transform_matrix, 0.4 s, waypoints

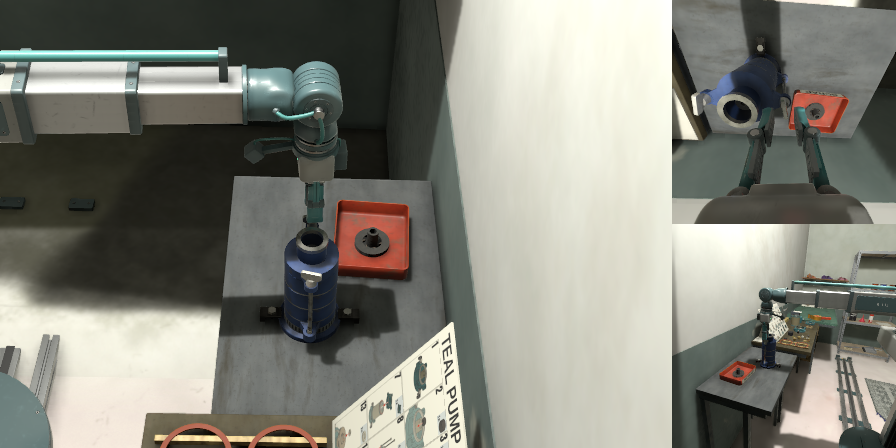R 758 55 176, 0 0 -100, -10 100 0, 26. Base. Camera 745 -977 1252, 3 68 -73, 100 0 4
matrix: -0.995 -0.096 0.004 0.758 -0.096 0.995 0.002 0.055 -0.004 0.002 -1.000 0.176; gripper: 0.026
base: 0.000 0.000 0.000

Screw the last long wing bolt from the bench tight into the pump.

matrix: -0.491 -0.871 0.003 0.758 -0.871 0.491 0.002 0.055 -0.003 -0.002 -1.000 0.176
